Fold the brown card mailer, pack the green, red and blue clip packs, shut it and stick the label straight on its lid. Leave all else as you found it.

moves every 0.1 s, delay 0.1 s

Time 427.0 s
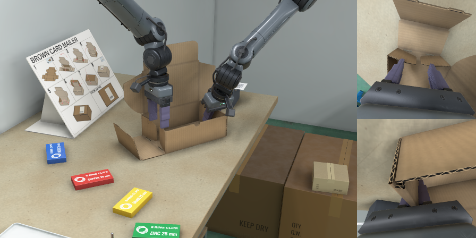C525 R528685637475589538414498448015e601574644 L486671602501600499449502586062e443551567

R501511500
R501513500
R501514500
hold
hold
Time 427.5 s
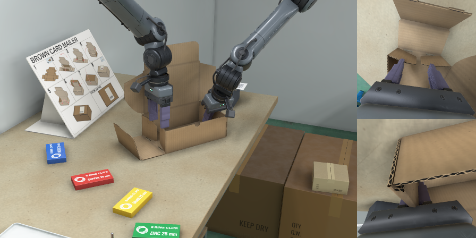C525 R528686637476589539414499449015e601575644 L486671602501600498449502586062e444551567

hold
R501505500502501499490e493501498
R501498501503501498500
R501495501
R500496501 L501506496
R500498501502501501493
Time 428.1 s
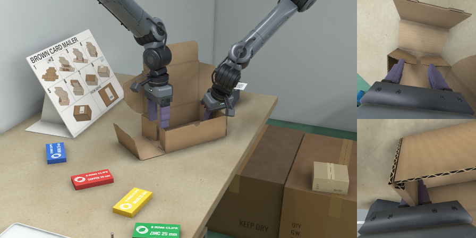C525 R529685637478589539414501449013e601575644 L486671602501600499449502586062e443551567

R500498501501501503494
R501498501500501504494
R501498501499501505500
hold
hold
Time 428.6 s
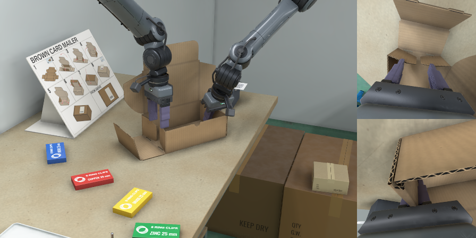C525 R529684637477589539414500449013e601574644 L486671602501600499449502586062e443551567

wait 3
R500502501500500503507
R499506501
R499508501501500502500
R499510500
R500512500
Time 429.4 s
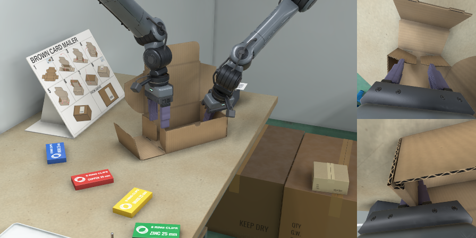C525 R529686637476589539414499449014e601575644 L486671602502600499449502586062e443550567

R500513500501500501500
R500513500
hold
hold
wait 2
R500508501502500501490 L500498496
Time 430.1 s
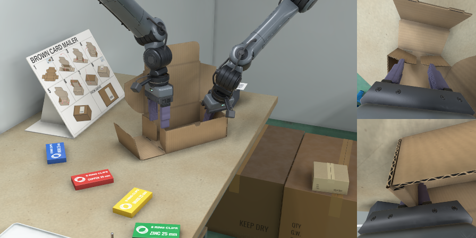C525 R529686637477589539414499449014e601575643 L486671602501600498449502586062e444551567

R500504501 L499490495500499500503
R499503501 L495483495500492500500
R499502501 L490480495501485501500
L486482494501482501500
L485485493501481500500
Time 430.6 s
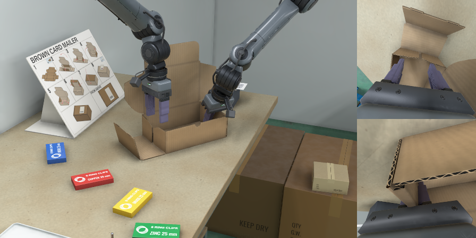C525 R529686637477589539414500449013e601575644 L483664600501600499436501577065e437547562

L483488492500481500500
L481491490500482500500
L479495490500482500500e489493482
L477497489499481500500
L476498489499481499500
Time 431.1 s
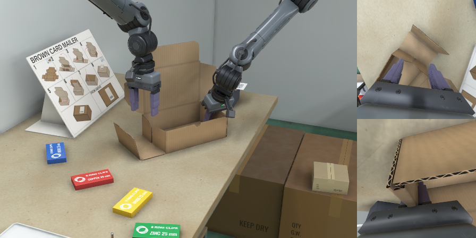C525 R529686637477589539414500449013e601575643 L472658595501600500413501549065e430543551

L476499487500482499500
L477500487500482500500
L479501488500482500500
L479503489500482500500
L479504488500481501500
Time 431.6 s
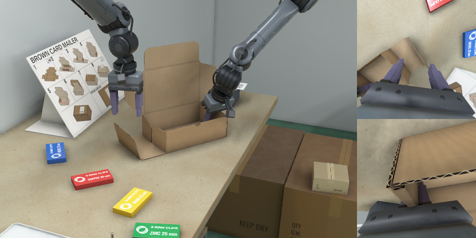C525 R529686637477589539414500449013e601575643 L460658589502600500401502515065e426542539

L480505488500481501500e496497485
L480505488500482501500
L481506489500482501500
L484508490500482500500
L489512493500482500500
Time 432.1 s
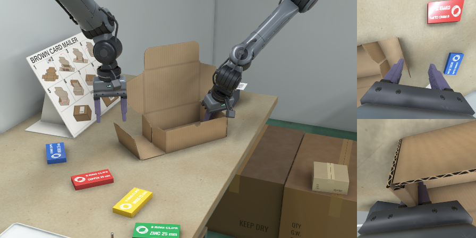C525 R529686637477589539414500449013e601575643 L449661582500600500402500479065e424542531

L495518497500482500500
L503528502500483500500
L507538505500485500500
L511546506500491500500e517529521
L511546506e519528522
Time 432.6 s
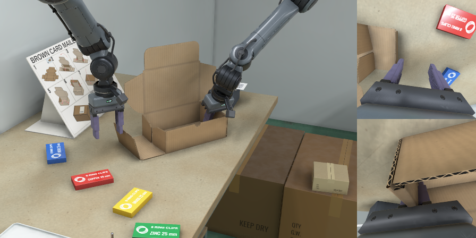C525 R529686637477589539414500449013e601575643 L449676582500600500414500450065e430554536

L507529504
L504512501
hold
hold
L503504501
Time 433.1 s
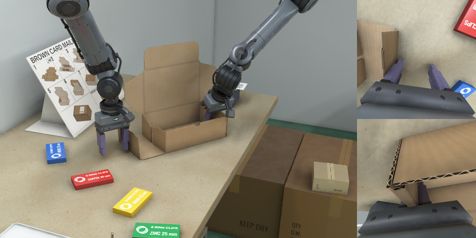C525 R529686637477589539414500449013e601575643 L451686584500600500414500449065e434559539

L505508501500500501500
L506508502
L504504502
L504502503
L505500503
